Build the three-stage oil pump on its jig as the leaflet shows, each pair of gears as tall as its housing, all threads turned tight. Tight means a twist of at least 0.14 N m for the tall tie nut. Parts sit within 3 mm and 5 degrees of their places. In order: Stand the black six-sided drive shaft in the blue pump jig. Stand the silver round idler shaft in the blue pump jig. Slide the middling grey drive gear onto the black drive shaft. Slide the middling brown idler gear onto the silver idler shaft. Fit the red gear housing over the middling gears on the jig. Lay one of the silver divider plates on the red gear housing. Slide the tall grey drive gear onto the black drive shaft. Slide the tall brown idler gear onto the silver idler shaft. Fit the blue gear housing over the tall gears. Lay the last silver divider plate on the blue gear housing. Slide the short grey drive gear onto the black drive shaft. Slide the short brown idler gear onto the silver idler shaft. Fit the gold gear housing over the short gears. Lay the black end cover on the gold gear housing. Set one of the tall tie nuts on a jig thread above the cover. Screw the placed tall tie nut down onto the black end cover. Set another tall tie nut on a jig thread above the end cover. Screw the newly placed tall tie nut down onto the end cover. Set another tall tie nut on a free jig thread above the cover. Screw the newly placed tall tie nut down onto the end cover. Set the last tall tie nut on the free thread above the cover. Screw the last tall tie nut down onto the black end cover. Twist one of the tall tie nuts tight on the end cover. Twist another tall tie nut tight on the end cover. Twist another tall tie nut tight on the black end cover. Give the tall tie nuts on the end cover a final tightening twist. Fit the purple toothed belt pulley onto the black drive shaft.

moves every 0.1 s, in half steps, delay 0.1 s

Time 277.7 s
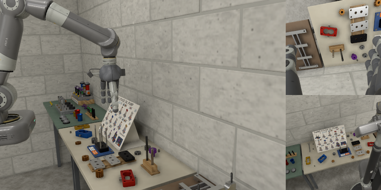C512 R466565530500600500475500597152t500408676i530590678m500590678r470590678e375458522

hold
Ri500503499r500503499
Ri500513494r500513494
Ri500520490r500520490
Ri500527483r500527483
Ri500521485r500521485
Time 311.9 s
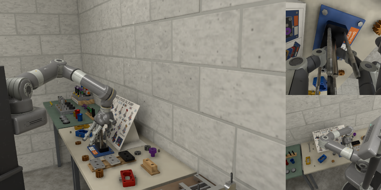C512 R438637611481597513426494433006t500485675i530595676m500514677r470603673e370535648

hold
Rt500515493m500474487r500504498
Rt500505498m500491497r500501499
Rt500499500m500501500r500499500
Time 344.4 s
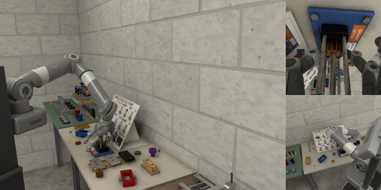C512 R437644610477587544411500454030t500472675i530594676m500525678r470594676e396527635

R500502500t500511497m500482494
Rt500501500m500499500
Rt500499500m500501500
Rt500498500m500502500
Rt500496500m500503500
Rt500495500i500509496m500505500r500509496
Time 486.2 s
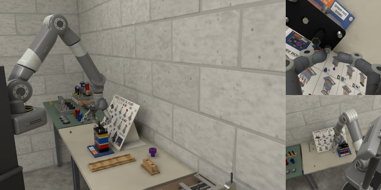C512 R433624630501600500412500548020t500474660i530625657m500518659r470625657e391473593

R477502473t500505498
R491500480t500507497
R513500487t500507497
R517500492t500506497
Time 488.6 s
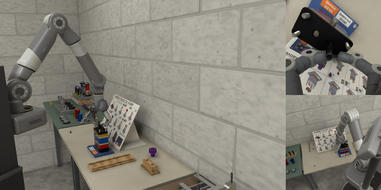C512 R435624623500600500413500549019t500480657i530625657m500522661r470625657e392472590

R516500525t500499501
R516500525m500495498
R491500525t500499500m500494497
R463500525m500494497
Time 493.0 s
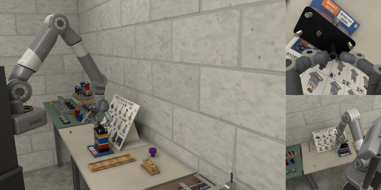C512 R436624624499600500413499549020t500480657i530625657m500524661r470625657e393473590

R516500525m500495498
R491500525m500494498
R462500523m500494498
R463500509m500498499
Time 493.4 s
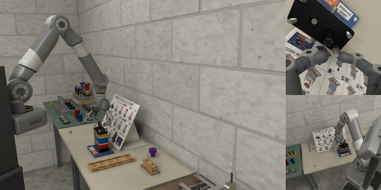C512 R435624629500600500413500549018t500478657i530625657m500519660r470625657e393474592

R480500486m500501500
R479502472t500504499
R479502472t500506498
R504502472m500501501
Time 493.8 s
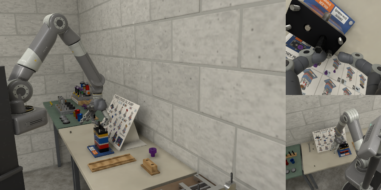C512 R432624628500600500413500549022t500474659i530625657m500519659r470625657e390472592

R535502475t500507498
R537500493t500503499
R520500514t500500499
R517498527t500499500m500497499
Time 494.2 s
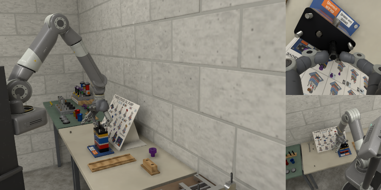C512 R435624623499600500413499549020t500480657i530625657m500523661r470625657e393473589

R520500532m500495498
R492502527t500499501m500493498
R460500524m500494498e476494520
R461498507m500498499
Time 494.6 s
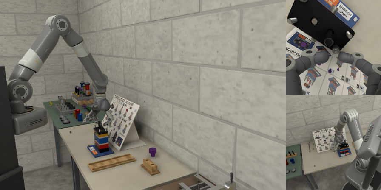C512 R435624629499600500413500549017t500479658i530625657m500519660r470625657e393474592

R480500486m500501500
R479502472t500504498
R474502469t500505497
R489502478t500507497
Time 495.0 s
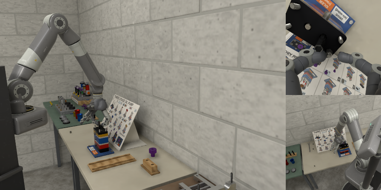C512 R431624627500600500413500549022t500474660i530625657m500519660r470625657e390472592

R513502487t500507497
R517502492t500506497
Rt500502499
R500498498t500499501
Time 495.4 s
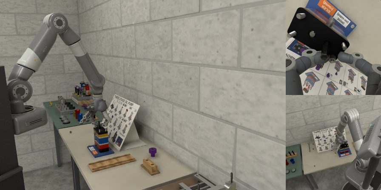C512 R432624624500600500413500549016t500480657i530625657m500519660r470625657e391472591

Rt500498501
R504500499t500498501
R515500492
R522500489
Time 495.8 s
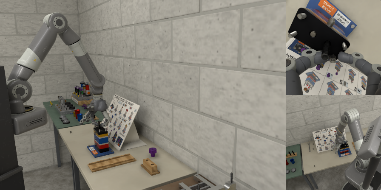C512 R433624624500600500413500549017t500479657i530625657m500519660r470625657e391472590

R519500502
R515500519
R519500526
R519500526m500495498
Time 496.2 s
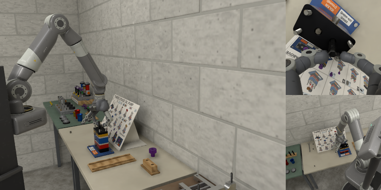C512 R436624625499600500413499549023t500479658i530625657m500524662r470625657e393473591

R491500525m500493498
R461500526m500493498
R463498509m500498499
R480500486m500501500
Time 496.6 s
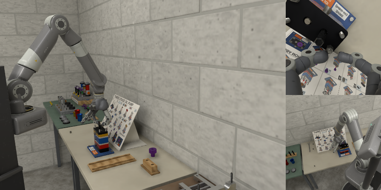C512 R433624631500600500413500549019t500476659i530625657m500518660r470625657e391473593

R479502472t500504498
R478502468t500505498
R503502470t500507497
R535502475t500507497
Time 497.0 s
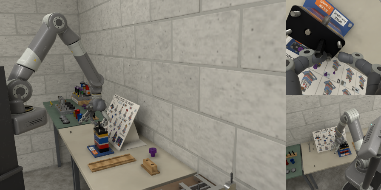C512 R431624625500600500413500549020t500476659i530625657m500519660r470625657e390472591

R537502493t500503499
R520500514t500499500
R517498527t500498501
R517498529m500495498
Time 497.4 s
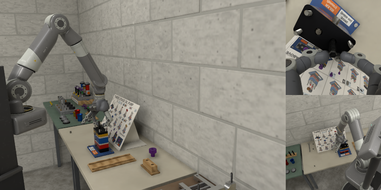C512 R436624625499600500413499548022t500479657i530625657m500524662r470625657e393473590

R491500525m500493498
R460500524m500494498
R461500509m500498499
R480500486m500501500
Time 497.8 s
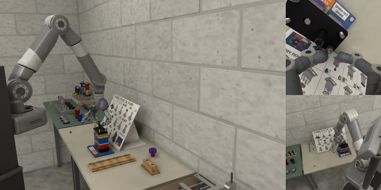C512 R433624630500600500413500549019t500476659i530625657m500518660r470625657e392473593

R480502474t500504498
R475502471t500506498
R491502480t500507497e495498497
R514502490t500507497
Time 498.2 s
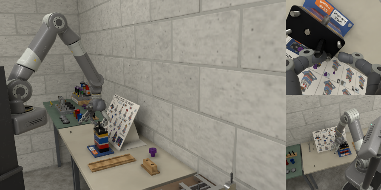C512 R431624626500600500413500549022t500474659i530625657m500519660r470625657e390472591

R522500505t500506497
R517500512t500503499
R506500509t500499501
Rt500498501
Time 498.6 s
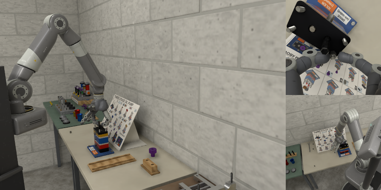C512 R434624627500600500413500549015t500481657i530625657m500519660r470625657e391473592

Rt500497501
hold
R500496500t500497501m500503501
R499480502
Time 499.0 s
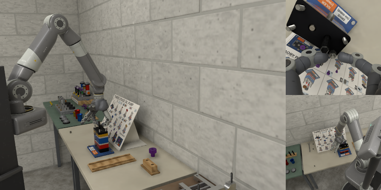C512 R434624627500600500413500549017t500478658i530625657m500519660r470625657e391473592

R493462506t500497500m500503500
R481464517
R468478532500502500500
R456500547
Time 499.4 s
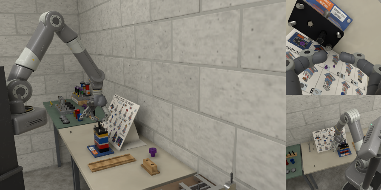C512 R431617630500600500413500549023t500476658i530625657m500522660r470625657e387470590

R444516558500502500500
R435528565500502500500
R434532567500504500500
R434534567
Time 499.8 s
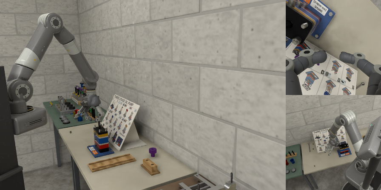C512 R420620641500600500414500550024t500475658i530625657m500522660r470625657e383471597

R433534565500502500500
R433534565500502500500
R434534567502502500500
R434534567502504500500
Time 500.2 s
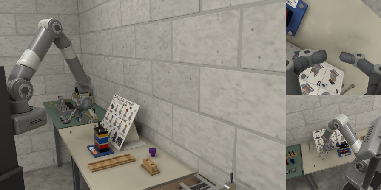C512 R405628656500600499415501553024t500475658i530625657m500522660r470625657e378477609

R433532565e465532553
R434532567502502501500e463534552
R434534567502502501500
R435534567500502500500
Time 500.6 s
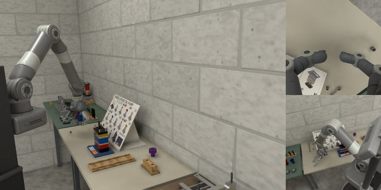C512 R388637673500600500416500555024t500475658i530625657m500522660r470625657e370484621

R435532567500504500500
R434532567
R435532565502502500500
R442530559502502500500
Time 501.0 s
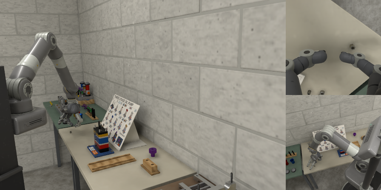C512 R373644688500600499418501557024t500475658i530625657m500522660r470625657e361493632

R450526549502502501500
R472514529
R492502508
hold
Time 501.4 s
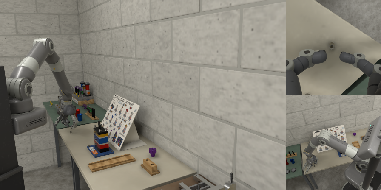C512 R365649697500600500418500558024t500475658i530625657m500522660r470625657e355501637

hold
R502516500500502500500
R501532498
R501536496500502500500
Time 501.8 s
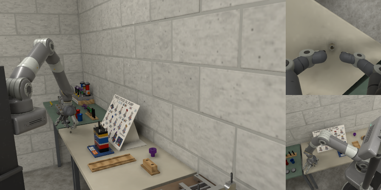C512 R365651696500600500419500559024t500475658i530625657m500522660r470625657e355502638

R501534498
R501528498502502500500
R500520498
R500512498
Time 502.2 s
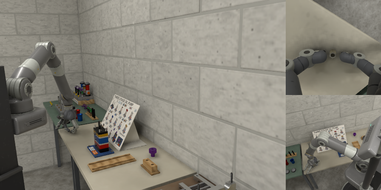C512 R365658696500600500420500560024t500475658i530625657m500522660r470625657e356507641

R500504500500500500500
hold
Rt500505500m500496500
Rt500506500
Rm500496501
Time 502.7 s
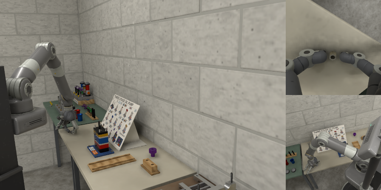C512 R365659696500600500420500560022t500476657i530625657m500522660r470625657e356508641

Rm500496501
Rt500503501m500496501
Rm500495500
Rt500503500m500495500
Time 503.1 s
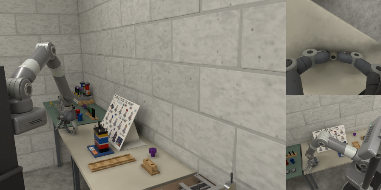C512 R365659696500600500420500560012t500481658i530625657m500517660r470625657e356508641

Rt500500499i500499501m500498499
Rt500502498i500496503m500495497r500496503
Rt500504497i500493506m500492495r500493506
Ri500493506r500493506
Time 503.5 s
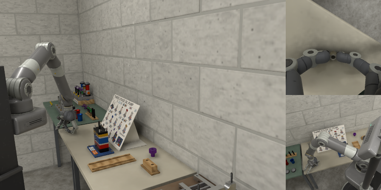C512 R365659696500600500420500560010t500482658i530625657m500515660r470624657e356508641

Rt500505498i500492506m500491496r500492506
Ri500492506r500492506
Ri500492506r500492506
Ri500492505r500492506
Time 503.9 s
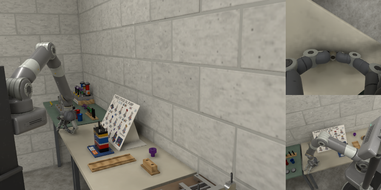C512 R365659696500600501420499560008t500482657i530614666m500514659r470618662e356508641

R503498497t500505498i500492505
R513480485498504499500i500493504r500492506
R524462472498510499500i500493504r500492506
R537450456498514500500r500492505
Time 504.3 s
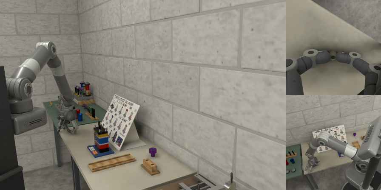C512 R366657695500600501420499561008t500483657i530606671m500514659r470613666e357505640

R546444444498516500500i500495502r500493504
R553442438500518500500e520438454
R554442434500520502500i500497501r500494503e521440450
R556442431499520502500i500496502r500494503
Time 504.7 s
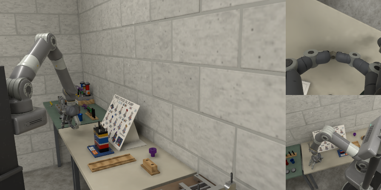C512 R376645683500600501429499570008t500483657i530598675m500514659r470604672e361493631

R558442433498520500500
R556442433498520500500r500495502
R554442434499520502500
R556442433499520502500
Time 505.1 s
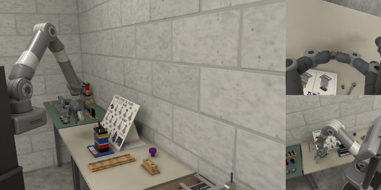C512 R388632668499600501440498580008t500483657i530595676m500514659r470598675e366480618

R558444431498520500500
R558452431500520500500
R557460429500522502500
R563474426499522502500
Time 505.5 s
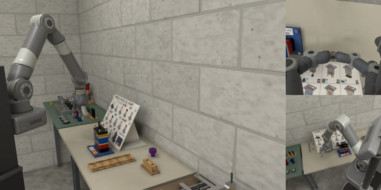C512 R401620653498600502454497589008t500483657i530594677m500514659r470596676e370470604

R567486425498522500500
R566496423500524500500
R564502423500524500500
R559504427500520502500
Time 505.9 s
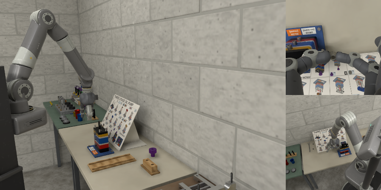C512 R415616636497600503470496595008t500483657i530594677m500514659r470596676e375466594

R551502439500518500500
R529502465e507502496
R508500490
R499500502
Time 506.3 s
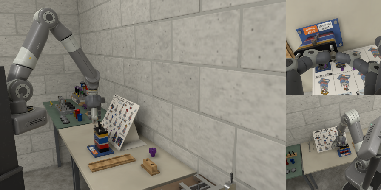C512 R426616622497600504483495598008t500483657i530594677m500514659r470596676e379466590

hold
R500502500
R498510500500502500500
R496518501
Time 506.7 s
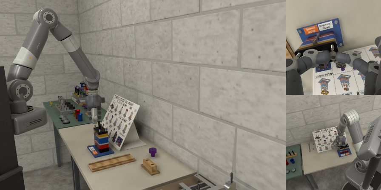C512 R426616623497600504483496598008t500483657i530594677m500514659r470596676e379466590

R498522499
R500518498
R500512498
R500510500
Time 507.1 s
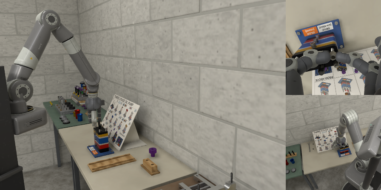C512 R425621623497600504483496599008t500483657i530594677m500514659r470596676e381468592

R500506500
hold
hold
R498506500
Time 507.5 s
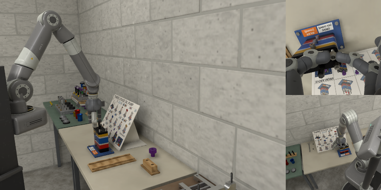C512 R425622623497600504483496599008t500483657i530594677m500514659r470596676e382469593

R500512500t500504498m500493497r500499500
R500510500t500501499m500498499
Rt500499500m500501500r500501500
Rt500498500m500502500r500501500
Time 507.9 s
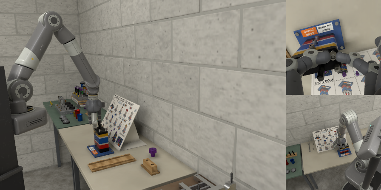C512 R426624623497600504483496599009t500482657i530594677m500514660r470595676e384470594

Rt500497500m500503500
Rt500497500
hold
Rt500499500i500513493m500502500r500512494
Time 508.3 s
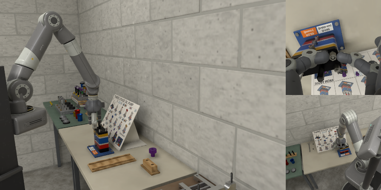C512 R425624623497600504483496599014t500479657i530594677m500517660r470596676e384470594

R500500500500502500500i500519490r500517491
R500500500498514500500i500523486r500516490
R498500500496526499500t500500501m500501500r500514490
R497500503495532497500i500510491r500512491
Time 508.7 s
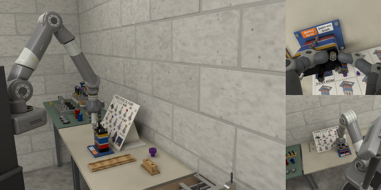C512 R425624622497600503488496599017t500479657i530613667m500519660r470611668e383470594

R496502501495530497500i500505495r500510492
R490502500498522499500i500505496
R484500502498514499500i500503497
Ri500506495
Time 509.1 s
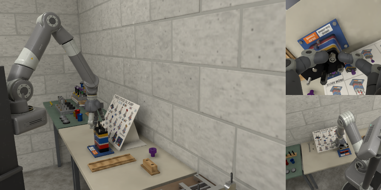C512 R424624623499600501510499600018t500478658i530619662m500519660r470623658e379470598

R496500501r500501499
R500500500500500500500
Ri500503497
R500500498
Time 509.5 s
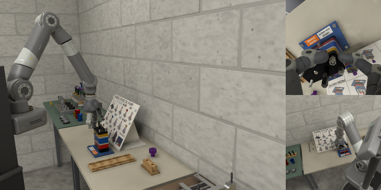C512 R423624623500600500512500599018t500478658i530623658m500519660r470624657e378470599

R499500486
R498500476i500503497
R510500481
R521500495
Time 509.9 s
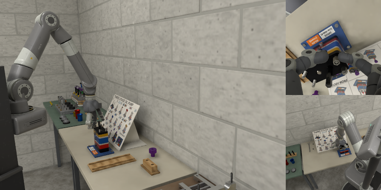C512 R422624621500600500512500599018t500478658i530622660m500519660r470625657e378469597

R530500495m500496499
R531500493
R523500517m500494498
R509500545m500493497
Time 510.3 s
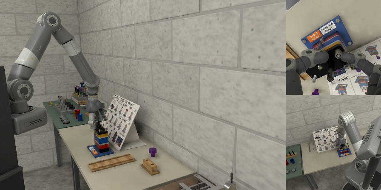C512 R427624620500600500512500599022t500478658i530622659m500523662r470625657e381470597

R493500539m500498499
R480500513
R469500507t500503499m500502501
R465502510t500505498
